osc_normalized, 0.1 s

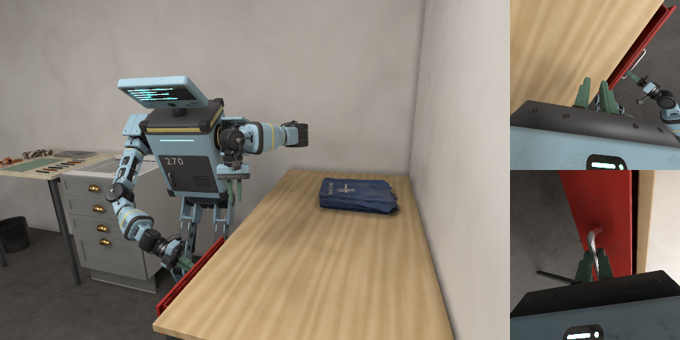R 476 184 741, 9 89 -45, 4 45 89, 12. L 454 375 1036, 9 2 -100, 24 -97 0, 18. Base. Camera 1434 733 1448, -92 -26 -29, -26 96 -5

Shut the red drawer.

[0.010, 0.050, 0.000, 0.000, 0.000, 0.000, 1.00, 0.000, 0.000, 0.000, 0.000, 0.000, 0.000, 0.67, 0.000, 0.000, 0.000]
